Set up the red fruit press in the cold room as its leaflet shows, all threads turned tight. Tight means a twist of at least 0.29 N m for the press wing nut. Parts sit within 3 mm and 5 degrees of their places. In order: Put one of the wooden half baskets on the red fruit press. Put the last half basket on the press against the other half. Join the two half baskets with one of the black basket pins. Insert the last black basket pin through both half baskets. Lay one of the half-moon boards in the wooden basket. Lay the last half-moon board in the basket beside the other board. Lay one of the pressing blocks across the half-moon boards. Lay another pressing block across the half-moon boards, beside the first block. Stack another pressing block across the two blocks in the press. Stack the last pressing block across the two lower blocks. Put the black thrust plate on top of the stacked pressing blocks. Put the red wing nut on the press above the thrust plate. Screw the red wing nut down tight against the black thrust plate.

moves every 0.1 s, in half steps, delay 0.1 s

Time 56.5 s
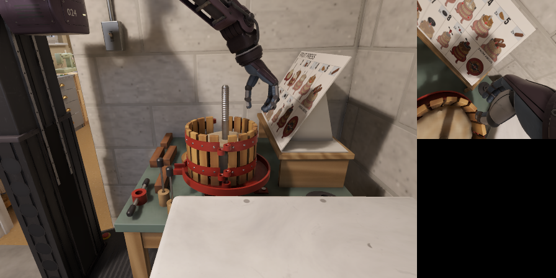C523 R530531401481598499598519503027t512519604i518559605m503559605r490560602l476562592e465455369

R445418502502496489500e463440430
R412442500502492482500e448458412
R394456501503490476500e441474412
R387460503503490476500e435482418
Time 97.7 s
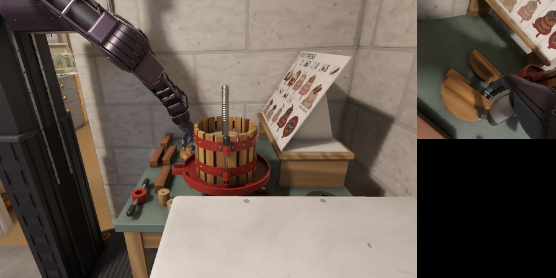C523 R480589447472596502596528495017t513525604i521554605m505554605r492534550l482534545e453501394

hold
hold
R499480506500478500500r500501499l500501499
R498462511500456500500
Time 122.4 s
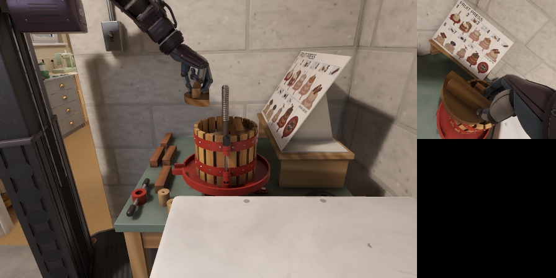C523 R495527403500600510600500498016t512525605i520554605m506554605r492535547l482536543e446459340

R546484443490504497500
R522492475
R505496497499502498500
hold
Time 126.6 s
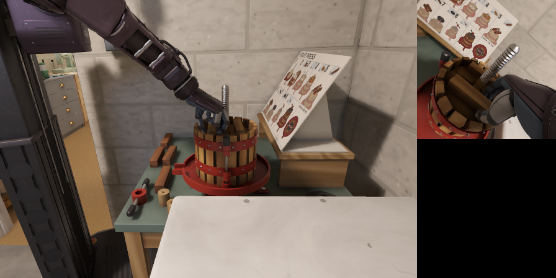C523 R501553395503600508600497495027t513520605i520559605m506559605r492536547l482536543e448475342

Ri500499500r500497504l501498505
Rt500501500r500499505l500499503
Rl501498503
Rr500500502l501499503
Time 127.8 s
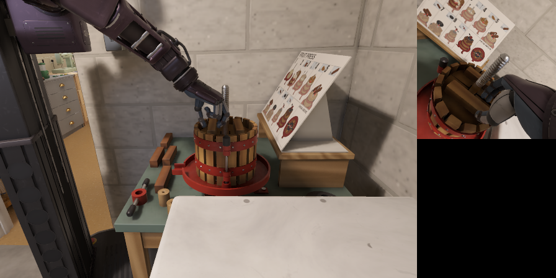C523 R501548395503600508600497495026t513520605i520558605m505559605r492534555l482533550e446474340

hold
R500466503t500495500i500505500m500505500
R500430503
R498406501m500504500
R498398501
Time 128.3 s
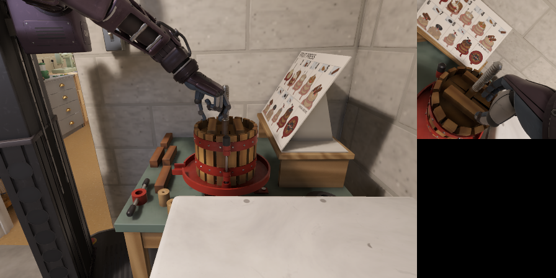C523 R501539395503600508600497495034t513516605i520562605m506563605r492534555l482533550e442470338

R496396508498494501500
R490406517498484501500
R480448531498464501500
R471496545497446502500
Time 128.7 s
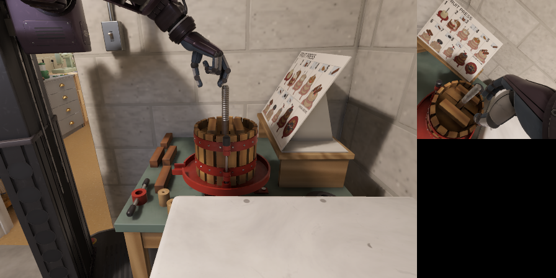C523 R500518397503600507600497503035t513515605i520563605m506564605r492534555l482533550e438467336

R463530555497436502500
R461548556497432502500
R460556558497432502500
R461556556496432501500
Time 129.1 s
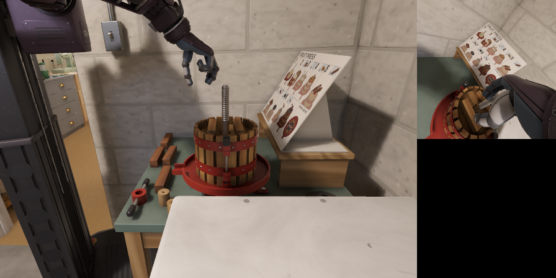C523 R491527409498600504584500554035t513515605i520563605m506564605r492534555l482533550e441469337

R460556558496432501500
R461556556496432501500e544510525
R460556558496432501500
R460554558497432500500
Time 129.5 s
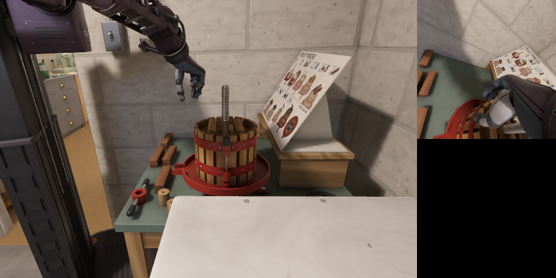C523 R484537419496600500553502585035t513515605i520563605m506564605r492534555l482533550e450472343

R459556556497432500500
R460556555496434498500
R459556556496432498500
R459554556496434498500e560518568
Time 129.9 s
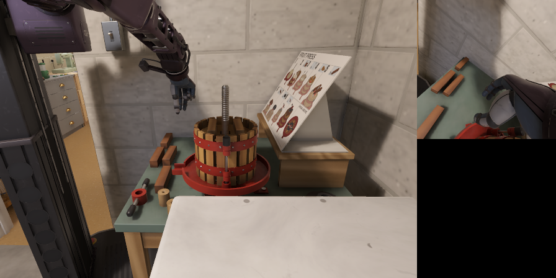C523 R475549431498600495507505600035t513515605i520563605m506564605r492534555l482533550e462477354

R459554556496432498500
R460554555497432495500
R459556556498432497500
R457554554498434497500
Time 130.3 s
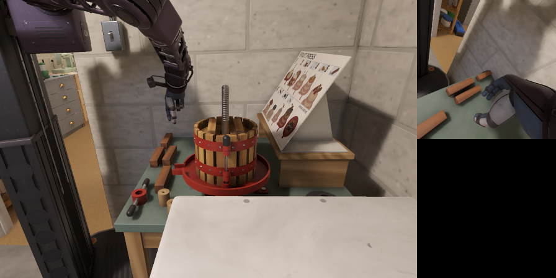C523 R467561443503600493458508590035t513515605i520563605m506564605r492534555l482533550e474483372

R457554554498432497500
R457554554497432495500
R459554556498432494500
R459554556498434494500e504540607
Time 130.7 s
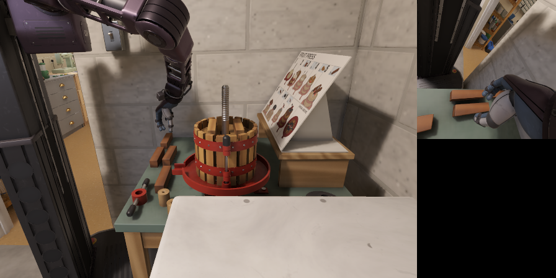C523 R458573454509599494420511559035t513515605i520563605m506564605r492534555l482533550e478493393

R457556554499432496500e495540611
R460556550498436497500
R467556540499450496500
R478550528499466496500
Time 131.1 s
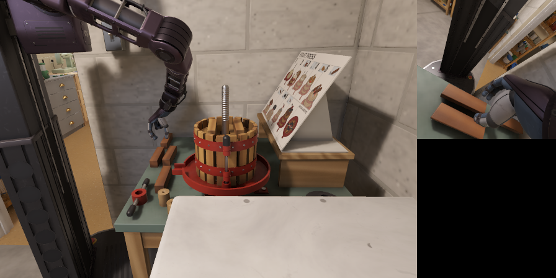C523 R449587466514599499402514512035t513515605i520563605m506564605r492534555l482533550e475502414

R488530514500482497500
R495510503
hold
hold
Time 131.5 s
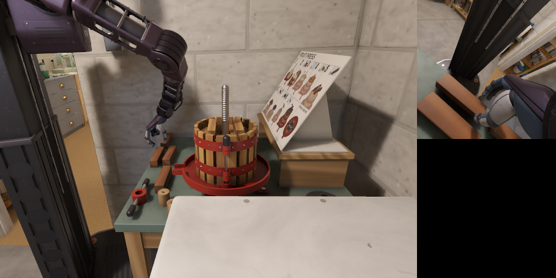C523 R448591468515599500401515504035t513515605i520563605m506564605r492534555l482533550e473505418

hold
R500518500
R499536498497500500500
R498542497
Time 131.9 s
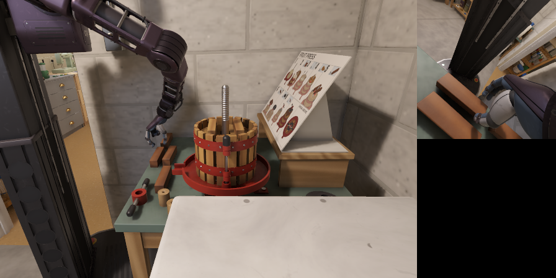C523 R448595467515599499401515504035t513515605i520563605m506564605r492534555l482533550e471507419

R499540498
R498524501
R498508501
R498500501
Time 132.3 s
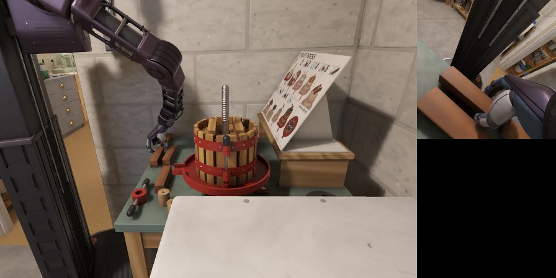C523 R448600467515599499401515504035t513515605i520563605m506564605r492534555l482533550e468511420

hold
Rt500506500i500495500m500495500
hold
Rt500506500i500495500m500495500
Rt500501500i500499500m500494500
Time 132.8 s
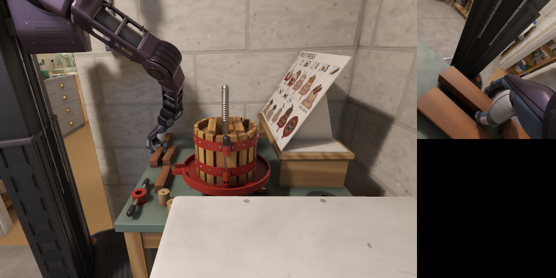C523 R448600467515599499401515504028t513519605i520560606m506560606r492534555l482533550e468511420

Rt500510498i500495499m500495499r500500499
Rt501520494i499490498m499492497r500500497l500500498
R498498501t503529489i499487496m499489494
R498486501t503528490m499488494l501500498
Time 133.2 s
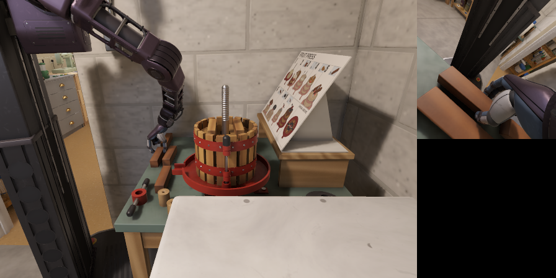C523 R448600467515599499401515504025t512521604i520558605m505559605r492534553l482533548e469511420

R498474501i498486495m500486494r500500498l501501498e508492487
R500470500i498485496r500500498
R497474500r500500498l500500498
R498484501
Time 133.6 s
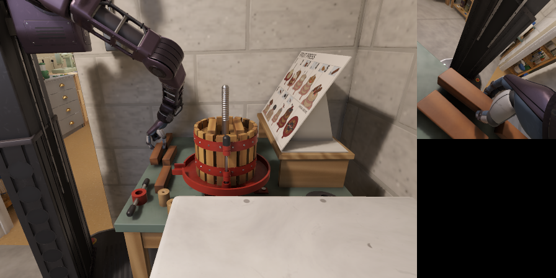C523 R448595467515599499401515504025t513521604i520558605m506559605r492534551l483533546e471508417

Rr500500498l500500498
hold
hold
R498456501m499487495r500501498l500501499
R501412502500502500500
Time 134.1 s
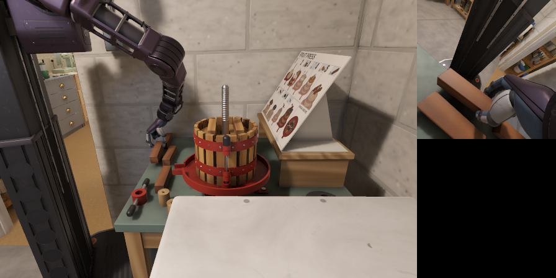C523 R448593467515599499401515504025t513521604i520558605m506559605r492534549l482533544e472506416

R504394499
R505396497500504500500e534434479
R507394495498506501500
R511396495498506501500r499501499l500501499
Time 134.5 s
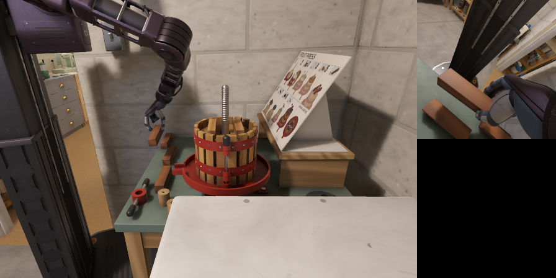C523 R449571467516599499401516506025t513521604i520558605m506559605r492535548l482534544e480492411

R516394491498508501500
R519394489498510501500
R527396486498514501500e512434462
R536398482497518500500e509430457
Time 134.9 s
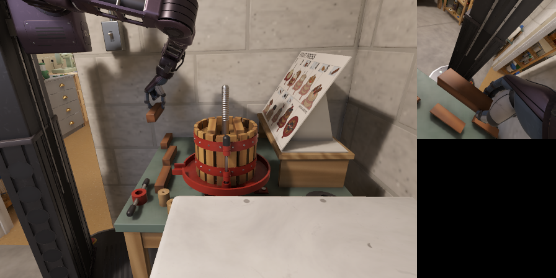C523 R453548464515599498402515513025t513521604i520558605m506559605r491536547l482535543e483479403

R548400474497524500500e503436444
R556408468498530501500e496448435
R570422461498536501500e491452431
R582440453498542501500
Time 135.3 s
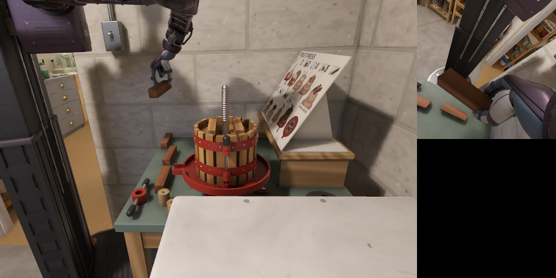C523 R467526457514599493407515535025t513521604i520558605m506559605r491536547l482535543e482467390

R589456445497546502500e480458433
R590466440497548502500e477466436
R586470435497548500500e474480438
R578472426497550500500e471488437
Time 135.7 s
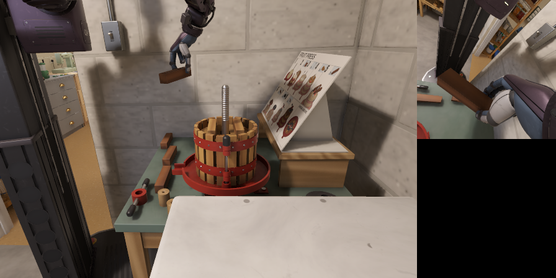C523 R486518443509599488425514565025t513521604i520558605m506559605r491536547l482535543e478460375

R573470420498550501500e467492435
R570472415498550501500e468494444
R565472411498550501500t504527490m499487496r500501500e466492448
R560470411497548502500e466486455
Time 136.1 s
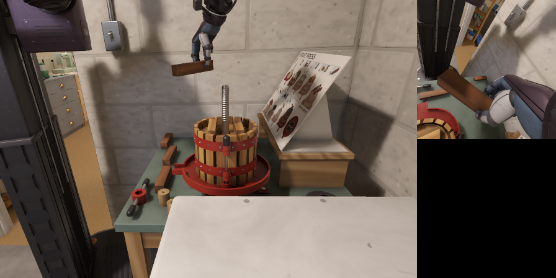C523 R500513427503599486450514585025t513521604i520558605m506559605r491536547l482535543e470459363

R558470408497548502500e468482461
R557472407498548501500e471488466
R552480407497548500500
R547494411498544501500
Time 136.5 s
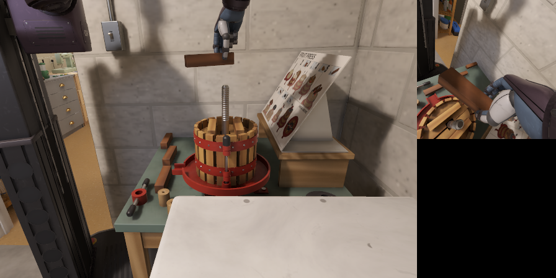C523 R512507406496599485483514598025t513521604i520559606m506559605r491536547l482535543e464456355

R535528431498534501500
R522562458497522500500
R510580483
R502584496499502498500e505528504
